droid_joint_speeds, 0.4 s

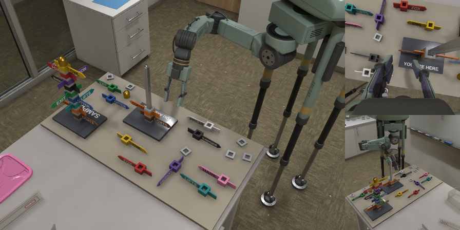R joints 80 85 -73 126 93 -81 6, 668 -58 906, 34 27 -90, 64 -77 1, 48. Torso joints 621. Base. Camera 1079 808 1802, -30 -63 -72, -91 42 0

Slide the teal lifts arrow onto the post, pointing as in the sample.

[-0.56, -0.04, -0.07, -0.14, 0.22, -0.03, -0.74, 0.60, 0.004, 0.000, 0.000, 0.000]
